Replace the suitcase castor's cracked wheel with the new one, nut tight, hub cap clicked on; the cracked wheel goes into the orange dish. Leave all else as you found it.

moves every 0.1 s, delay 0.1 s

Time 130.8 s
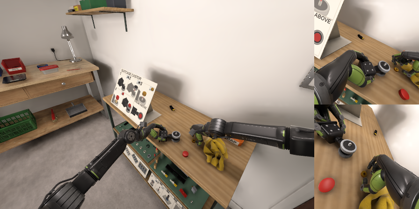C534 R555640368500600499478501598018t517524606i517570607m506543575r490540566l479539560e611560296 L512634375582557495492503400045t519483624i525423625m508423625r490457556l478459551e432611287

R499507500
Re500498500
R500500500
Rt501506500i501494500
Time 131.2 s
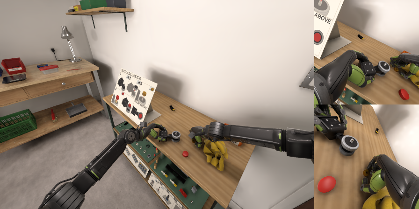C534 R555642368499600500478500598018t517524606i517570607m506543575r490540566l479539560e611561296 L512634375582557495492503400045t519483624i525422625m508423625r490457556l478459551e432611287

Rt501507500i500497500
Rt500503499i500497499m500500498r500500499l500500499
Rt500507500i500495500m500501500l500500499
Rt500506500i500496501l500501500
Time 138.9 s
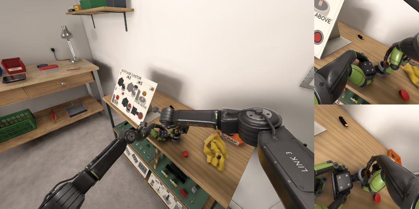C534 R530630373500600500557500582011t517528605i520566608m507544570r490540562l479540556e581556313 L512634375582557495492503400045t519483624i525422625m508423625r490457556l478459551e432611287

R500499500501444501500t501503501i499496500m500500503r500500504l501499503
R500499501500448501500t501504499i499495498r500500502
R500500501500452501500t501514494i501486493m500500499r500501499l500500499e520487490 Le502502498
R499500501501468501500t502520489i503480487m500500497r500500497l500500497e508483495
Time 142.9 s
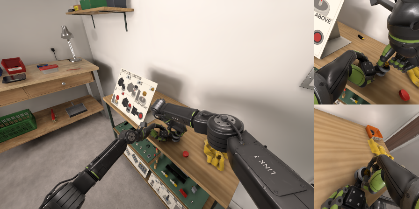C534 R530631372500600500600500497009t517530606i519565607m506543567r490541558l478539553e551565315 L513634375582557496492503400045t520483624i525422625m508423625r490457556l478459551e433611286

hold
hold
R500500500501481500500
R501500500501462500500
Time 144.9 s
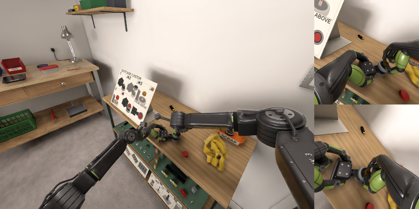C534 R530631372500600500547500588004t518534605i519562607m506543568r491540560l479540555e584556312 L512634375582557495492503400045t520483624i525422625m508423625r490457556l478459551e433611286

R499498500499558499500t501510495i500490495m500500497
R499499500499556499500t501505498i501495498m500500499r500500499
R499499500500551499500t500501500i501500500m500500502r500500501l500500501
R500499499500539500500t500498500i501502500
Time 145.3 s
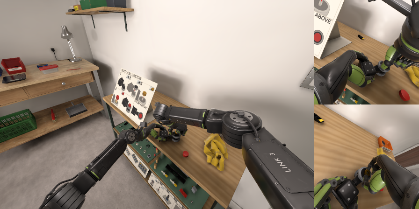C534 R530631373500600500596500527006t517532606i519562607m506543565r491540558l479540553e563561316 L512634375582557496492503400045t520483624i525422625m508423625r490457556l478459551e433611286

R501499499500505500500t501497501i501502499
R502500500500472500500t501498500
R502499500500454500500t500499499
R501500500500448500500
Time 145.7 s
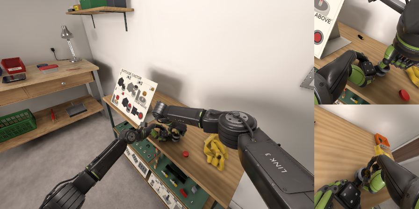C534 R530631373500600500594500534009t518529607i520565607m506543568r491540559l479540554e560562316 L513634375582557496492504400045t520483624i525422625m508423625r490457556l478459551e433611286

R501500500500445500500
R501500500500444500500
R501500500501444501500
R500499500501444501500t500501501i498500501m500500506r500500505l500499504
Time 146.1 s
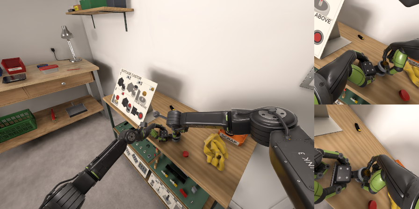C534 R530631373501600500540500592010t517529605i520565607m506543568r491540559l479540554e580556313 L512634375582557496492504400045t520483624i525422625m508423625r490457556l478459551e433611286

R500499500501447501500t501506499i498495499r499500506l500499505
R499500501500452501500t502516494i501486494m500500502r499500503l500500502e521487489
R499500501500465501500t503523487i504478486m500500497r500501498l501501498e508482495
R499499500500498500500t502519490i504480488r500500497e500498500
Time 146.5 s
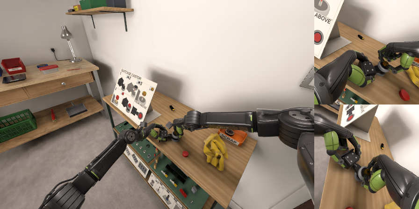C534 R530631373501600500468501595004t518534605i519563607m506543572r490540564l478539558e594552308 L512634375582557496492503400045t520483624i525422625m508423625r490457556l478459551e432611286

R499499500500529500500t503517491i503481490m500500497r500500497e493511504
R499498500500546501500t503515493i503483492m500500497r500500497l500500498
R499498500500553501500t502514493i503485493m500500497l500500498
R498499501500557500500t501512493i502487493m500500497r500501497l500500498
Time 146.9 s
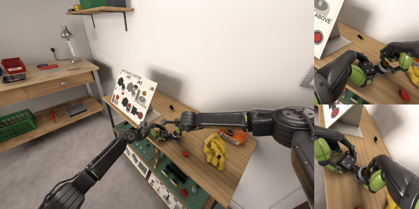C534 R530630372500600500518500598004t518534606i518563607m506543567r490541560l479540554e588553311 L512634375582557496492504400045t520483624i525422625m508423625r490457556l478459551e432611287

R498499501500558499500t501510494i502489494m500500497r500501497l500501498
R499499501500558499500t501508495i501492496m500500497l500501498
R499499500500558500500t502506497i501494498m500501498
R500499500499555500500t501503499i501497499m500501500
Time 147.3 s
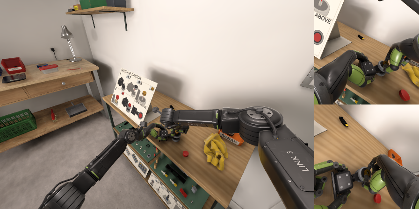C534 R530630373500600500579500562005t517533605i518562607m506543564r490541557l478541552e573557315 L512634375582557496492504400045t520483624i525422625m508423625r490457556l478459551e433611287

R500499499499550499500t500501500i500499500m500500502r500500501l500499501
R500499499499540499500t500498500i500502500
R501499500500509500500t500497501i499503500
R501500500500476500500t500497500
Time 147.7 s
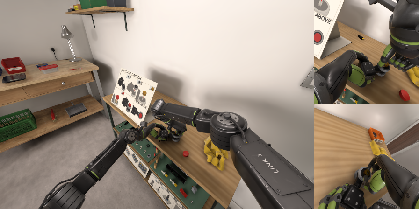C534 R530630373500600500600500505008t516531606i518564608m506544565r490541558l478540553e554563316 L513634375582557496492504400045t520483624i525422625m508423625r490457556l478459551e433611286

R502499500501456500500t500499499i500501499e541483501
R501500500501448500500
R501500500500445500500t500499500m500500501r500500501l501500501
R501500500500445500500t500499500
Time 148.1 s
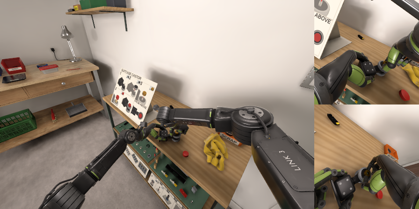C534 R530631373500600500576499565010t517529605i518565607m506544566r490541558l478540553e568557316 L512634375582557496492504400045t520483624i525422625m508423625r490457556l478459551e432611286

R501499500500445501500
R500499500500444501500
R500499500501447501500t501502500i500499501m500500508r500499507l500499506
R500500501501454500500t502512496i502490496m500500506r500499505l500499504e523490489
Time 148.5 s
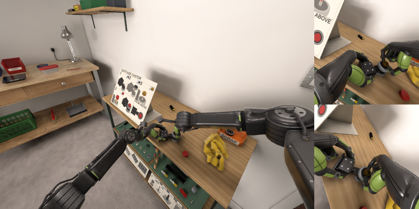C534 R530631372501600500495500600011t517528606i518566607m506543568r490541560l479540555e591552309 L512634375582557496492504400045t520483624i525422625m508423625r490457556l478459551e432611286

R499500501500460501500t503522490i504481490m500500502r499500502l500500501
R499499500500483501500t504526485i506475484m500500497r500500497e508501496
R499499500501516501500t502519490i504480489r500500497l501501497e500514501
R499498500500539500500t502518491i504481490m500500497r500500497
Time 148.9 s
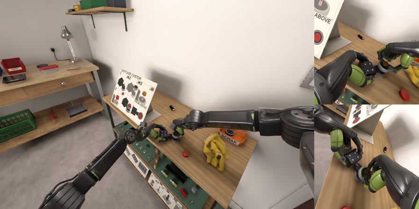C534 R530631372501600500467501594003t518535604i518563606m506543570r490541562l478540556e595551307 L512634375582557495492503400045t520483624i525422625m508423625r490457556l478459551e432611286

R499498500500551500500t502516492i503482491m500500497r500500497l501501498
R499499501500556500500t502515491i503483491m500500497l500500498
R499499501500558500500t502513493i502486493m500500497r500501497l500500498
R499499501500558500500t502511494i499489494m500500497l500500498
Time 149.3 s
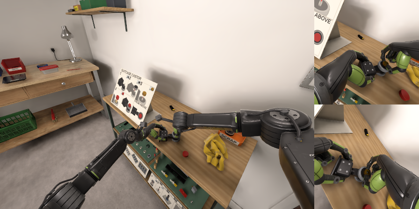C534 R530631372500600500538500593004t516534605i521562607m506543566r490540559l479540553e586555312 L512634375582557496492503400045t520483624i525422625m508423625r490457556l478459551e432611287

R499499501500558499500t503509496i499492496l500501498
R499499500499557499500t502506497i500495498l500501499
R500499499499552499500t500502499i501498499m500500501l500500501
R500499499500547499500t499499500i501501500r500500501e451508500
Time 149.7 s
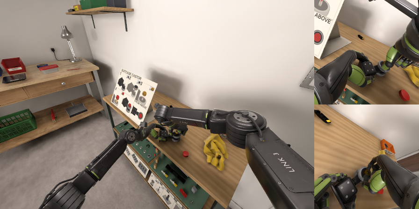C534 R530631373500600500593500536005t517533606i518562607m506543564r490541557l478541551e565561316 L512634375582557496492504400045t520483624i525422625m508423625r490457556l478459551e433611287

R500499500500526500500t499497501i501503500
R501499500500491500500
R502499500500464500500t500498500
R502499500501451500500m500500501
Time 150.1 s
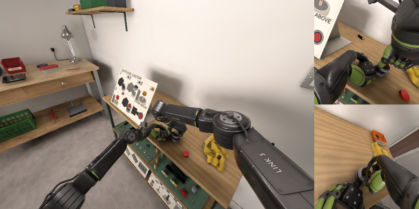C534 R530631372500600500598500522009t516530607i519565607m506543565r490541558l478541553e556562316 L513634375582557496492504400045t520483624i525422625m508423625r490457556l478459551e433611286

R501500500501447500500t500499499m500500502r500499501l500499501
R501500500500445500500
R501500501500444500500
R501499501501444500500t501499500i499500500m500500504r500500502l501499502
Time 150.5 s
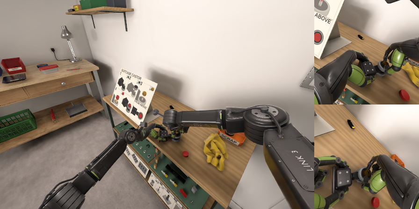C534 R530631373501600500544500590011t516529606i520566607m506543567r490540559l478540554e581554313 L512634375582557496492504400045t520483624i525422625m508423625r490457556l478459551e433611286

R500499500501445501500t501503501i498496501m500500507r500500507l501499506
R500499500500451501500t501506498i499494498m500500505r500500506l501500505
R500499501500457501500t501503500i499500500m500500504r500500505l500500504e518489491
R499500501500468501500t501507497i501492496m500501500r499500501l500501500
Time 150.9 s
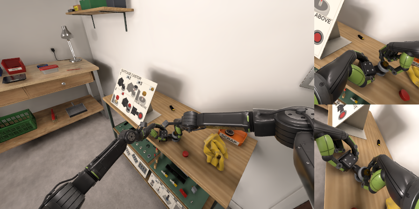C534 R530631373501600499473501596007t517532605i518564607m506543573r491540565l479539559e593551308 L512634375582557496492503400045t520483624i525422625m508423625r490457556l478459551e432611286

R499500500500499501500t502512495i503486493m500500497r500500497l500500498e503507499
R499500500500529500500t502517491i504481489e496517503
R499499500500546500500t502515492i504483490m500500497r500500497l501500497
R499499500500554500500t502514493i503484492m500500497r500500497
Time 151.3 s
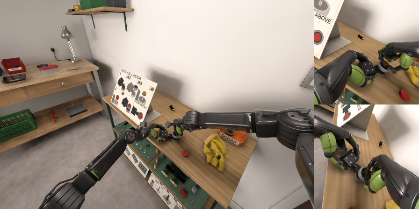C534 R530631372500600499489501599004t517534605i518563606m506543570r490540563l479539557e593553308 L512634375582557496492503400045t520483624i525422625m508423625r490457556l478459551e432611286

R499498501500557500500t502513494i503485493m500500497l501501498
R499498501500558499500t502512495i502487495m500500497r500500497l500501498
R498499500500558499500t503510495i498490495m500500497r500500497l500500498
R499499500500558499500t503508497i500492497m500500497l500500498
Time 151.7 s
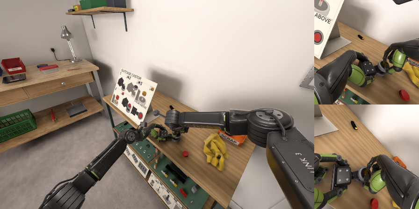C534 R530631373499600500565501576005t516533606i519561607m506543567r490540560l479540554e579557314 L512634375582557496492504400045t520483624i525422625m508423625r490457556l478459551e432611287

R499499499500555499500t501504498i501496498m500500499r500500499l501500500e446511506
R500499500500550499500t499500500i501500500m500500502r500500502l500500501
R500499500499543500500t499498500i501502499r500500502
R501499499499526500500t500496501i501503499l500500501
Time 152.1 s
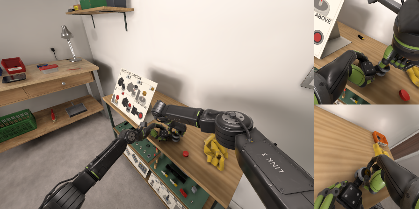C534 R530630373500600500599500511006t516532606i520563608m506543566r491540559l479540554e558562316 L513634375582557496492504400045t520483624i525422625m508423625r490457556l478459551e433611287

R501500499i500502499
Rt501498500
Rt500499499
R500499500500496500500t500500499
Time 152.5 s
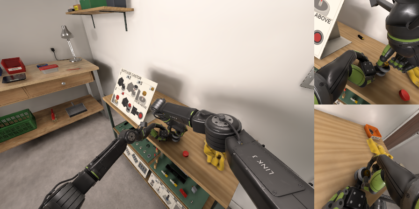C534 R530630372500600500600500496011t516529607i520565607m506543567r491540560l479540554e550564315 L512634375582557496492504400045t520483624i525422625m508423625r490457556l478459551e433611286

R500499500501480500500
R501499501501464500500i499500501m500500503r500500502l500500502
R502500500500454500500t501499501i498501501m500500505l500500503
R501500500500448500500m500500505
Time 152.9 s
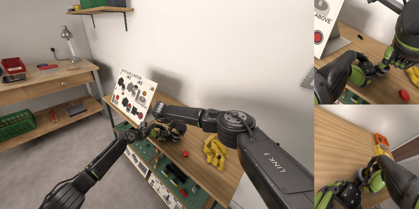C534 R530630373500600500591500541011t516528606i519566607m506543570r491540562l479540556e564560316 L512634375582557496492504400045t520483624i525422625m508423625r490457556l478459551e433611286

R501500500500445500500m500500504r500500502
R501500500500444500500l500500502
R501500501501444501500i499500500r500500502
R500500501501444501500t500501500i499499500m500500501r499500503l500499502
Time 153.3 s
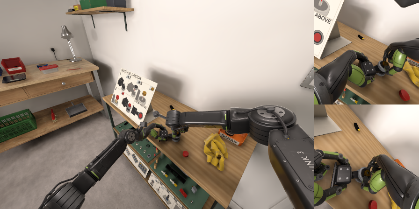C534 R530631373501600500542500591012t517528607i518566607m506543574r491540563l478540558e579555314 L512634375582557496492504400045t520483624i525422625m508423625r490457556l478459551e432611286

R500500500500449501500t501506498i500495498r499500502
R500500500500456500500t502517492i503485492m500500497r500501499l501500498e522491489 Le501501499
R500500500500461501500t503526486i505478486r500500497
R499499500500486501500t502521489i504479488m500500497r500500497e508502496
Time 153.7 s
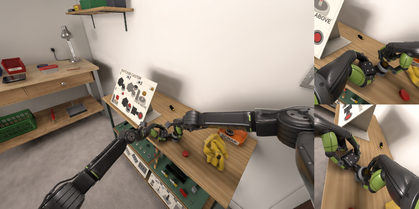C534 R530631373501600500471501596005t518533605i518563606m506543572r490540565l479539558e593552308 L512634375582557496492503400045t520483624i525422625m508423625r490457556l478459551e432611286

R500498501500519501500t502518491i504481490m500500497r500500497l501500498e499514501 Le501501498
R500498501500541500500m500500497r500500497l501500498
R499499501500551500500t503516491i503482491m500500497l500500498
R499499501500556500500t502514492i503485492m500500497r500500497l500500498
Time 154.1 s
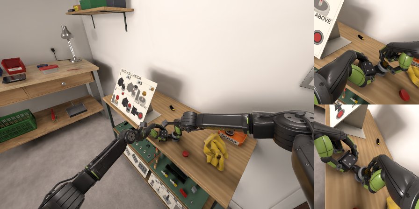C534 R530631373500600500500500600004t518534606i518562606m506543569r490540561l479540556e592555308 L512634375582557496492504400045t520483624i525422625m508423625r490457556l478459551e432611287

R500499501500557500500t501512493i502488494m500500497l500500498
R499499500500557499500t501510495i502491496m500500497r500501497l500501498
R499499500499557499500t500508496i501493497m500500497l500501498
R500499500499556500500t500505498i501496498m500500499l500500499e447509507
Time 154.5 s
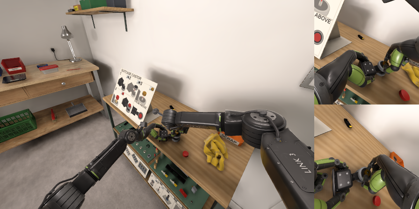C534 R530631373500600501574500567005t518533606i518562607m507543565r490540558l479540553e576559314 L512634375582557496492504400045t520483624i525422625m508423625r490457556l478459551e432611287

R500499499499552500500t500501499i500499499m500500501r500499501l500499501
R500499500499547500500t501499500i500501500m500500502
R501500500499520500500t501496501i500502500
R501499499500483500500
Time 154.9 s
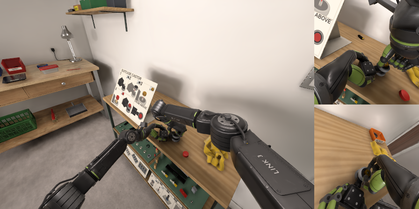C534 R530631373500600500600500504007t518531606i518564607m507543565r490540559l478539553e555564316 L513634375582557496492504400045t520483624i525422625m508423625r490457556l478459551e433611286

R502499500500460500500t500498500
R502500500500450500500r500500501
R501500500500446500500t499500499i499501500m500500504r500500503l501500502
R500500500501444500500m500500505r500500503l501499502
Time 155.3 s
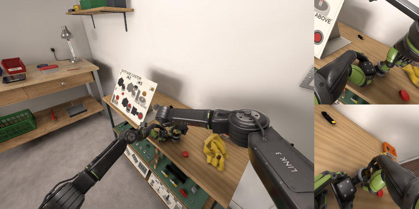C534 R530631373500600500580500560010t518529606i518565607m507543566r490540559l478539554e567560316 L512634375582557496492504400045t520483624i525422625m508423625r490457556l478459551e432611286

R500500500501444500500i500501500r500501503l501499502
R501500500500444501500t500499500m500500504r500501503l500500502
R501499501500445501500t500502500i500499500m500500504r500501504l500500504
R500500500500449501500t501512496i502489496m500500501r499500502l500501502
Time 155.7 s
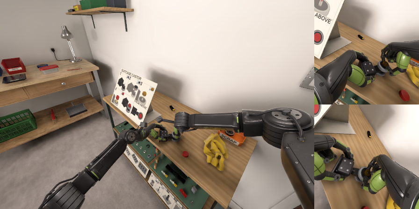C534 R530631373501600500501500600011t518528606i518566607m507543573r491540564l479539557e591554309 L512634375582557496492504400045t520483624i525422625m508423625r490457556l478459551e432611287

R499500500500454501500t502523489i504480489m500500497r499501498l500501499e513483493
R499500501501481501500t503526485i505476484r500500497l501500497e505489497
R499499500501516500500t502518490i504481488m500500497r500500497l501501497e497507502
R499498500500539500500t502515493i503484492m500500497r500500497l501501498
